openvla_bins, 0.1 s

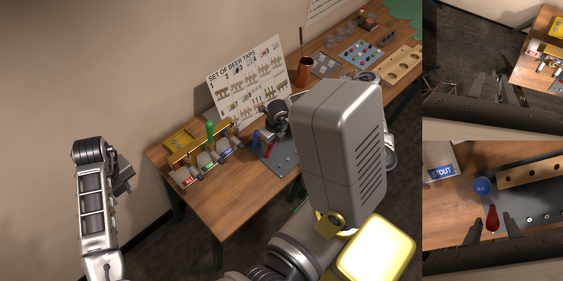R 231 17 1148, 3 57 82, 76 -54 35, 46. L -237 143 758, 3 57 82, 72 -59 38, 34. Base. Camera 1052, -3 -57 -82

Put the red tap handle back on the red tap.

128 130 130 128 128 128 106 128 128 128 128 128 128 78 128 128 128
